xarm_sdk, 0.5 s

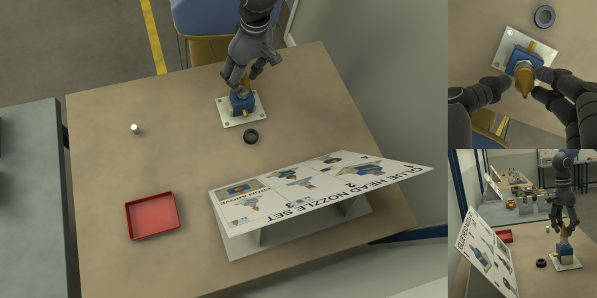R 498 5 155, 0 0 -100, 53 -85 0, 28, tips 0 -26 176, 15 26 177, -15 24 178. Camera 941 -115 763, -38 6 -92, 10 99 2
arm.set_servo_cartesian([497.8, 4.8, 155.5, -179.7, 0.0, 32.0])
arm.set_gripper_position(159)
arm.move_thumb(0.0, -26.1, 175.9)
arm.move_index(15.2, 26.1, 177.4)
arm.move_middle(-15.2, 23.5, 177.7)

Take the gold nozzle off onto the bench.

arm.set_servo_cartesian([497.8, 5.4, 155.0, -179.7, -0.1, 32.0])
arm.set_gripper_position(82)
arm.move_thumb(0.0, -18.8, 176.4)
arm.move_index(15.2, 19.0, 177.9)
arm.move_middle(-15.2, 18.3, 178.1)
